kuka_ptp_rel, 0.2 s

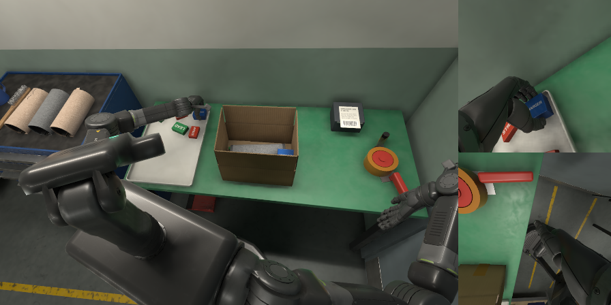R joints 37 59 -21 73 89 -105 102, 433 -408 153, 4 90 -43, -22 -41 -88, 27, tips 56 104 75, 26 141 100, 4 150 106, -18 145 98, -40 123 85. L joints 63 49 -85 75 30 -47 75, 606 374 35, 13 4 -99, -93 -35 -14, 51, tips 15 -13 125, 21 -79 126, 4 -78 126, -12 -79 122, -27 -90 109. Torso joints 329. Base. Camera -4 -224 945, 42 33 -84, 46 -88 -12

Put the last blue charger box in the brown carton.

R: GRIP(27.2)
L: GRIP(42.4)
L: SET_thumb({thumb_x 0.0, thumb_y -2.3, thumb_z 0.0})
L: SET_index({index_x 0.0, index_y 3.1, index_z 0.0})
L: SET_middle({middle_x 0.0, middle_y 3.7, middle_z 0.0})
L: SET_ring({ring_x 0.0, ring_y 3.1, ring_z 0.0})
